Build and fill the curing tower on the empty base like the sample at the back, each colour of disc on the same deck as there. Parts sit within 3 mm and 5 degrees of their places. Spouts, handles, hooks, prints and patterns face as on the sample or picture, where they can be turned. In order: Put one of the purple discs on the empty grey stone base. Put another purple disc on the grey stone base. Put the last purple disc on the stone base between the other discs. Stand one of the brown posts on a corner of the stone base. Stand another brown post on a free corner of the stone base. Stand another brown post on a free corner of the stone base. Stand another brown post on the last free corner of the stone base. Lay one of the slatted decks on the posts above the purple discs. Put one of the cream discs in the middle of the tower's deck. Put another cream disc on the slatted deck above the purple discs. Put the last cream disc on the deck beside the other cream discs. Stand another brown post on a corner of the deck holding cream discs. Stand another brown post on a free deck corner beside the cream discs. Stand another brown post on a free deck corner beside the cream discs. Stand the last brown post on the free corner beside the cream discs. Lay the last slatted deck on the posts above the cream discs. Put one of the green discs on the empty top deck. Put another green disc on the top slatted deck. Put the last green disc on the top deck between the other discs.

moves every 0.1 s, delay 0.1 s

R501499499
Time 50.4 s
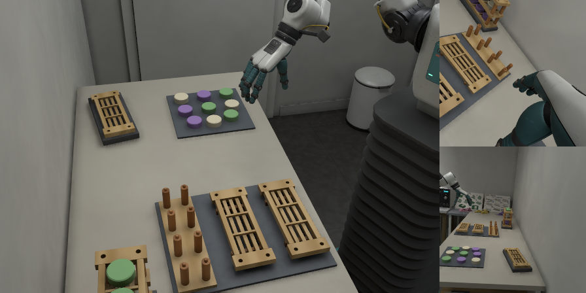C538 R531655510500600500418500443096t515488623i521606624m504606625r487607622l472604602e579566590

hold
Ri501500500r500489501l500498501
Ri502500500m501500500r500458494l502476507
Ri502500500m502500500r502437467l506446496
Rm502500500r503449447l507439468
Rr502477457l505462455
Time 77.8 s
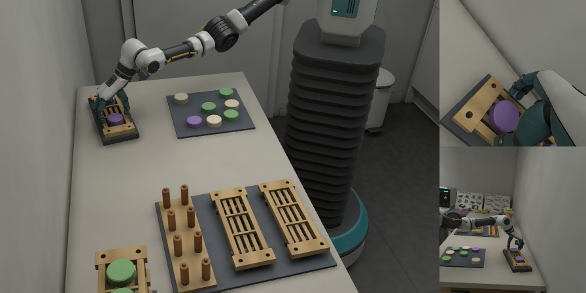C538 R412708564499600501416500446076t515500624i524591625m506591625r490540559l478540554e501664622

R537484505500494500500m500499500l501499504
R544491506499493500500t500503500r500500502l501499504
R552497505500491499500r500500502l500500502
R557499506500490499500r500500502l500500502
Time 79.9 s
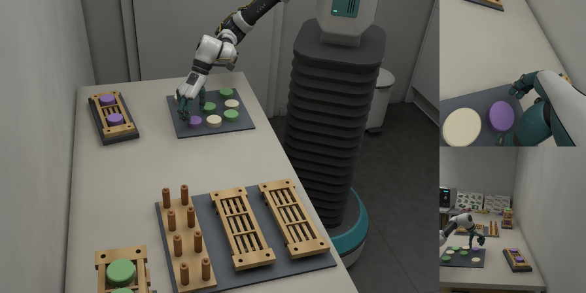C538 R478715571500600500442500418064t515507624i524585625m506586625r490540566l479539560e513684667

R501511499500499500500t500504500i500495500m500495500
Rt500504500i500495500m500495500
Rt500504500i500495500m500495500
Rt500504500i500495500m500495500
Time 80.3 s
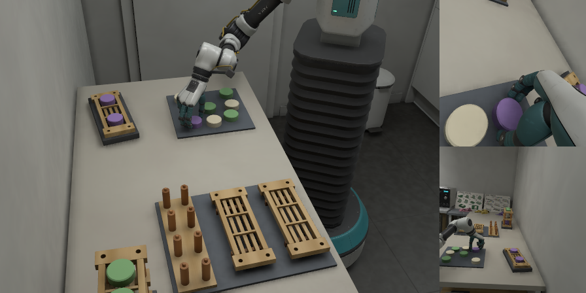C538 R478719571500600500443500418053t515512624i524578625m506580625r490540566l479539560e514686667

Rt500504500i500495500m500495500
Rt500499500i500501500m500495500
Ri500501500m500495500
Rt500504500i500498500m500499500
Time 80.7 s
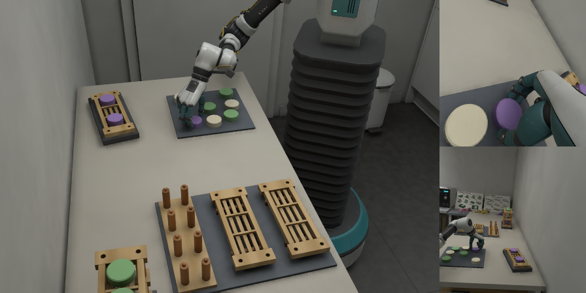C538 R478719571500600500443500418049t515512625i524577625m506574625r490540566l479539560e514686667

Rt501512499i499494499m500498499r500500498l500500498
Rt501518498i499492499m500496498r500500497l501500497
Rt501517498i499492499m500493498
Rt501517498i499490499m500492498r500500497l501501497
Rr500500497
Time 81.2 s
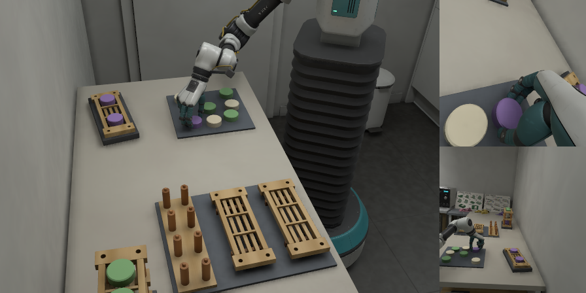C538 R477719571500600500443500418045t515515625i524575625m506575625r490540563l479539557e514686667

R500496500t501517497l500500498
R499490500500501500500r500500497l500500498
R491486501500502500500
R478484502500504500500r500501497l500501498
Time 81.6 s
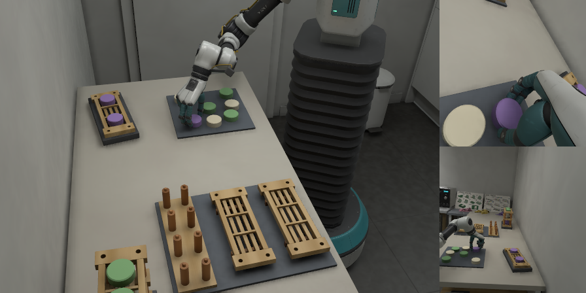C538 R476716571500600500442500419045t515515624i524575626m506575625r490540559l479540554e512683667

R464485504500506500500
R453486505500507500500
R447488506500508500500r499501498l500501498
R446488506500509500500
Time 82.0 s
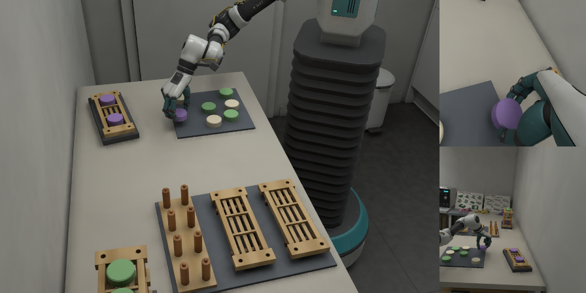C538 R459711573500600500435500424045t515515624i524575626m506575625r490541557l479541552e502673667

R446489507500509500500
R446488506500509501500r500502499
R447489507500508501500
R447489506500508501500
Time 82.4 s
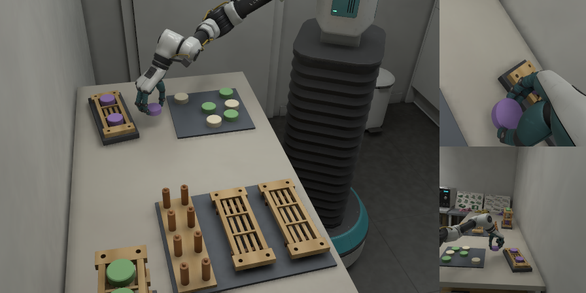C538 R437708575501600500426501432045t515515624i524575626m506575625r490543556l478542551e498669660

R446489507500509501500
R445488506500509501500
R448490506500509501500
R453492506500508501500
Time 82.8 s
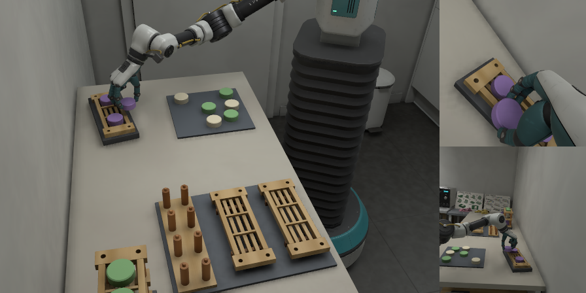C538 R416704578501600500419500441045t515515624i524575626m506575625r490543556l478542551e496666645

R465498505500506501500
R480505503
R492508501
R499505501501501501500
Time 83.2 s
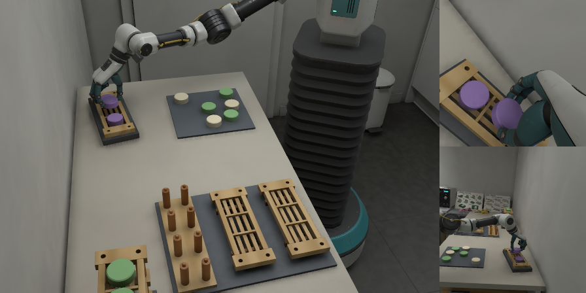C538 R405706579501600499416500446045t515515624i524575626m506575625r490543556l478542551e496661633

hold
hold
hold
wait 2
R503497502
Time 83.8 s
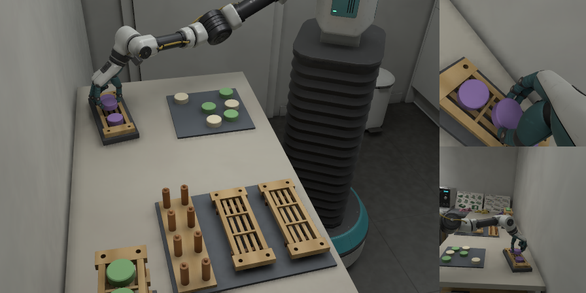C538 R405706579500600500416500446045t515515624i524575626m506575625r490543556l478542551e496661632

hold
Rt500517497
R502497502
hold
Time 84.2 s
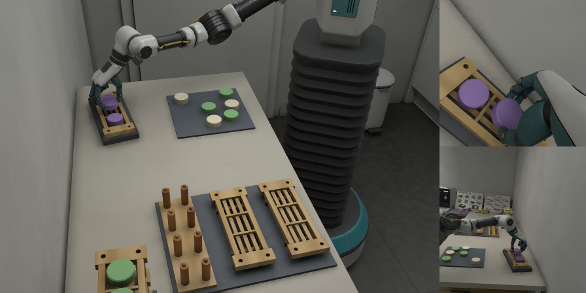C538 R405706579500600500416500446045t514515624i524575626m506575625r490543556l478542551e496661633

hold
R503502502498500500500
R503507502497500500500
R503511503
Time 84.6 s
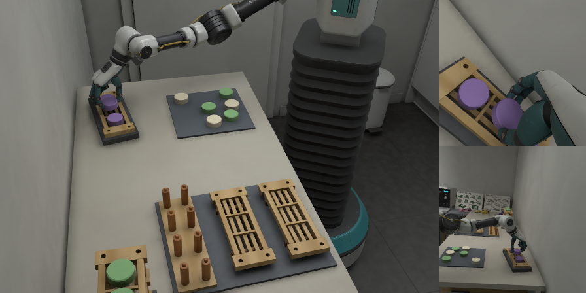C538 R405708580500600498416499446045t514515624i524575626m506575625r490543556l478542551e496662634

R502510502
R503509501
R503506500
hold
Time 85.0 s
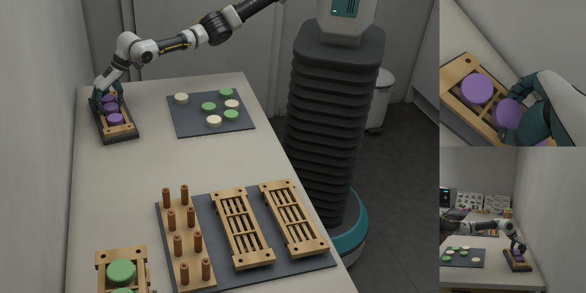C538 R405712580500600498416499446045t514515624i524575626m506575625r490543556l478542551e497663633

R502500501
R502499501
hold
hold
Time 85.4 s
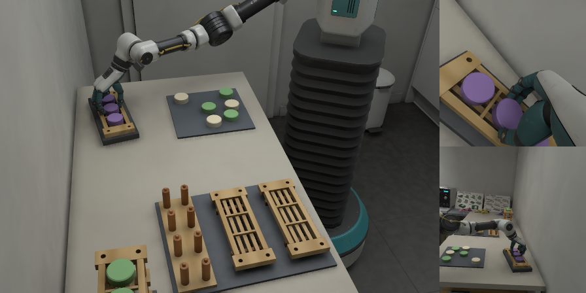C538 R405713580501600498416499446046t514514624i524575626m506575625r490543556l478542551e497663633

R502498501t501508499i500495499m500496499
Rt500499500i500499500m500499500
Rt500498500i500502500m500502500
R502496501t500497500i500505500m500505500
R502491501t500493500i500512500m500511500r500499502l500499501
R503483501t501494500i500509500r500496504l501497503
R506470505499499502500t501498500m500505500r500499505l501498505
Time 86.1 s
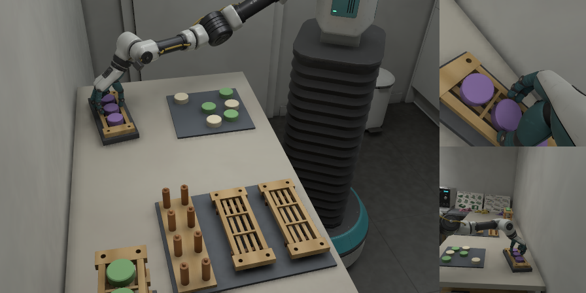C538 R405710580500600498416499446062t514507624i524585626m506584625r490542557l478540552e496663634

R510461508499498503500i500500499r500499503
R511462510500497504500r500501505l500500502
R511471508500497503500t500501500l500500502
R507484505
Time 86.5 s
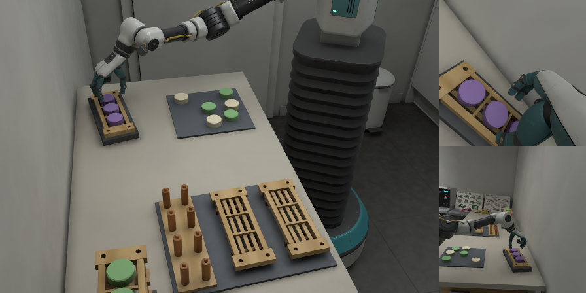C538 R408698583496600497417495444062t515508624i524585625m506585625r490541563l478539556e494662647

Rr500500502l500500502
R502498500
Rr500499501l500500502
Rr500499501
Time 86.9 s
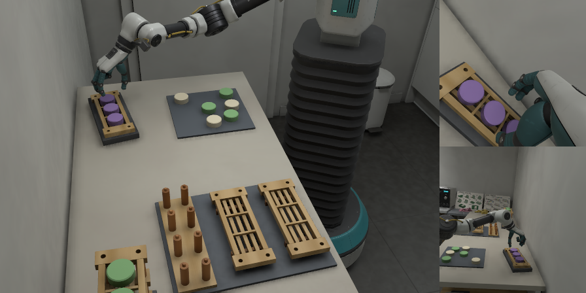C538 R409696583496600497418495443062t515508624i524585625m506585625r490541565l478539558e493662649

Rl501500501 B502501503
B507503510
B516507521
B525511533
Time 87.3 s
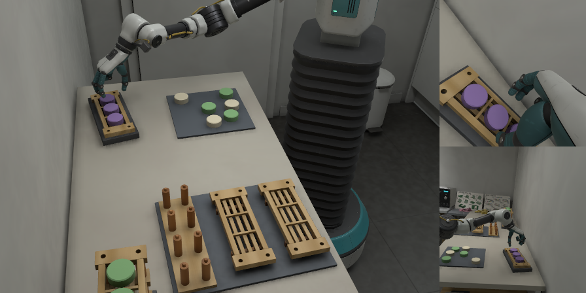C538 R411696576496600496419494441062t515508624i524585625m506585625r490540566l479539559e493661643

B532516544
B538519553
B543521560
B546523564
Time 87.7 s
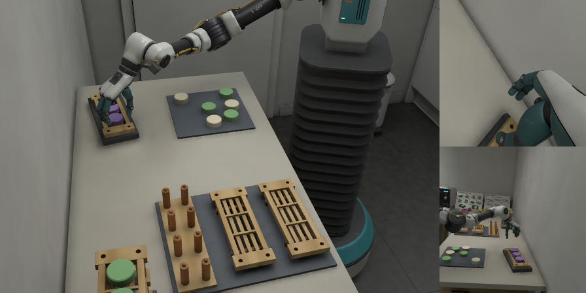C538 R426696529496600496429495430062t515508624i524585625m506585625r490540566l479539559e497662608

B547524566
B547524566
B545523564
B543522561
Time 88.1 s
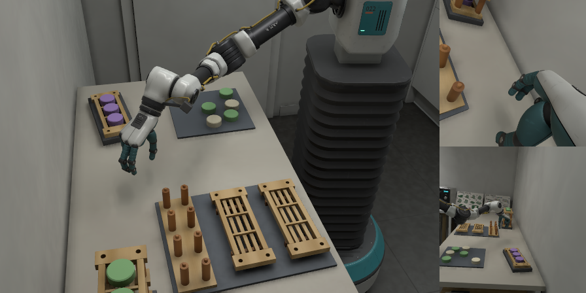C538 R454696474497600496444495418062t515508624i524585625m506585625r490540566l479539559e509662566

B538519555
B532516546
B526512536
B518508524
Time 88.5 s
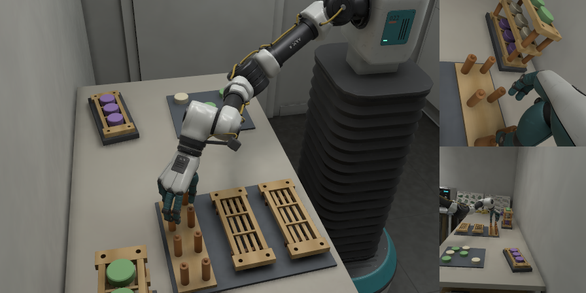C538 R482696438497600496456495411062t515508624i524585625m506585625r490540566l479539559e523661538

B509504513
hold
hold
hold
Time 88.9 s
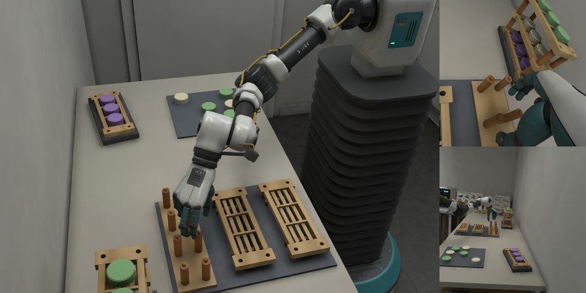C538 R486696433498600495458495410062t515508624i524585625m506585625r490540566l479539559e525661533

hold
hold
hold
hold
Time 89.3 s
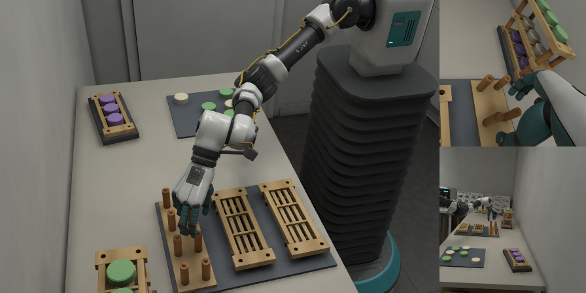C538 R486696433498600495458495410062t515508624i524585625m506585625r490540566l479539559e526662533

hold
Rt500502500i500498500m500499500
R501500502t500506500i500494500m500495500
R501502501
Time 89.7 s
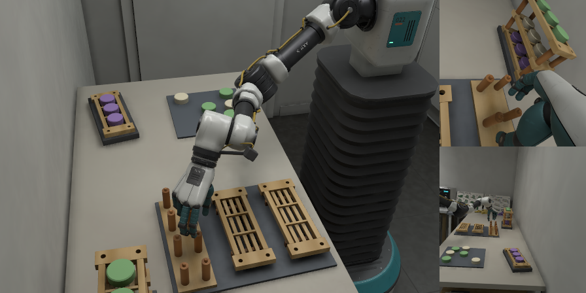C538 R486696433498600495458495410058t515510624i524583625m506584625r490540566l479539559e526662533

R501504501t500505500i500495500m500495500
R501504501t500504500i500495500m500495500
R501503502t500504500i500495500m500495500
R501503502t500504500i500496500m500495500
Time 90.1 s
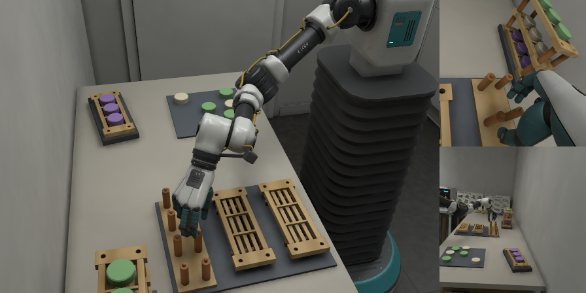C538 R486699433498600495458495410045t515516624i524576625m506577625r490540566l479539559e526662533

R501503502t500504500i500496500m500495500
R501505502t500504500i500496500m501495500
R500510501t500504500i500496500m501495500
R501516501t500504500i500496500m500495500
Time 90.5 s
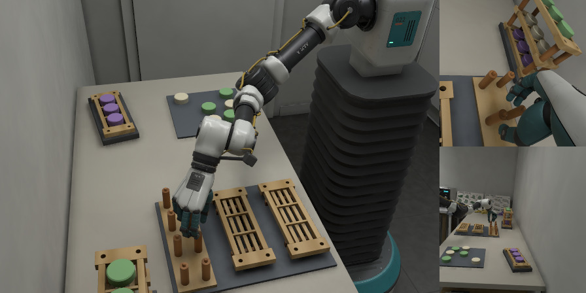C538 R486702433498600495458495410035t515521624i524571625m507571625r490540566l479539559e527663533

R501519501t500504500i500496500m500495500
R502518501t500504500i500496500m500495500
R501511502t500504500i500496500m500495500
Rt500504500i500496500m500495500
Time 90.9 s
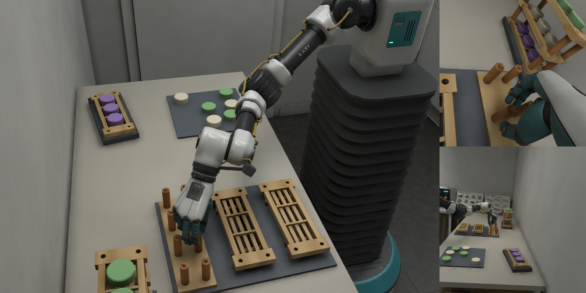C538 R486709433498600495458495410025t515525624i524566625m506564625r490540566l479539559e529666532

Rt500504500i500496500m500495500
Rt500504500i500496500m500495500
Rt500504500i500496500m500495500
Rt500504500i500496500m500495500
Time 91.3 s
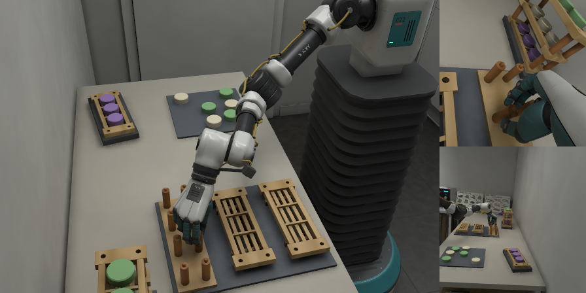C538 R486709433498600495458495410016t515529624i524561625m506559626r490540566l479539559e529666532

Rt499500500i500496500m500499500
Rt500504499i499500500m500498499
Rt501511497i499497499m499495498r500500498l500500499
Rt502517495i498495498m499493497r500500497l500500497
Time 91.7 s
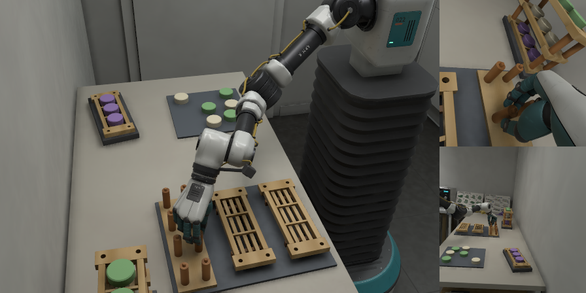C538 R486709433498600495458495410014t515530624i524560625m506557626r490540566l479539559e529666532

Rt502518494i499492497m499492496
R501495501t501517495i499491497m500491496r500500497l501501497
R501489501t501514496i499492497m500492496r500500497
R500478501t500511497i498494498m500494497l501501498
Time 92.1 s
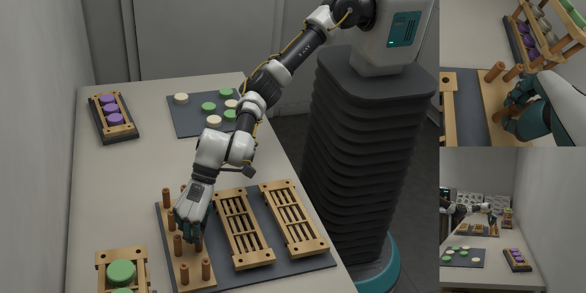C538 R486708433498600495458495410011t516532624i524560625m506557625r490540562l479540555e529666532

R499467502r500500497l500500498
R493458502l500500498
R485453502500501499500i499494498r500501497l500500498
R475456502500502499500
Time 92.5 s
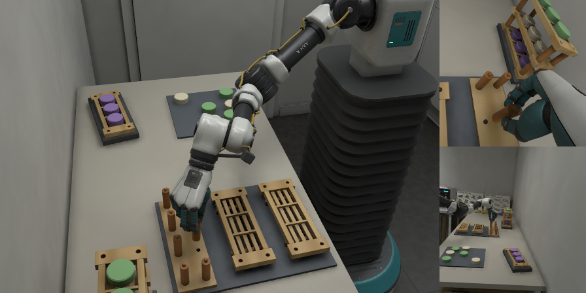C538 R483694433498600495457495410012t515532624i523560625m506557625r490540559l479540553e525660532

R466465503501503498500l500501498
R467480503r499501498
R475493503501502499500t500513496i499493498
R487501502t500514496m500493497r499501499l500501499
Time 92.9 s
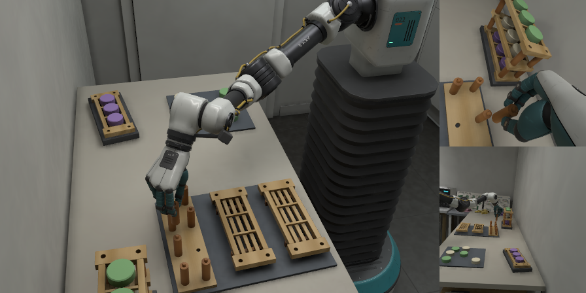C538 R470685434500600496454497411012t515532624i524560625m506557625r490542556l478541551e527651522

Rt501516495i499492497m500492497r500502499
hold
hold
Rm499492496
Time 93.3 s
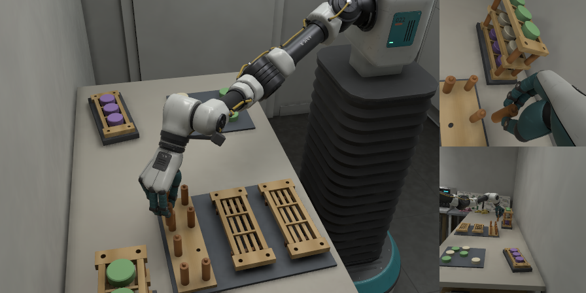C538 R469686434500600497454497411011t515532624i524559625m507557626r490543555l478542550e528650521

hold
hold
hold
R502498503
hold
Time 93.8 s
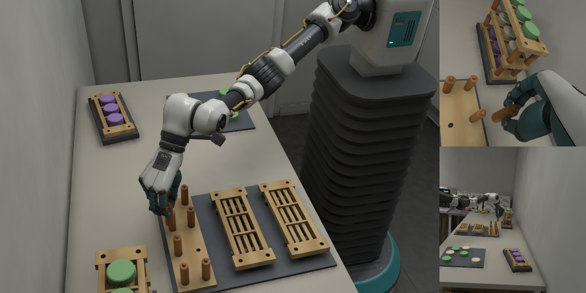C538 R469686434500600496454497411011t515532624i524559625m506556625r490543555l478542550e528650521

R502498503
hold
hold
B500500495
B500499485
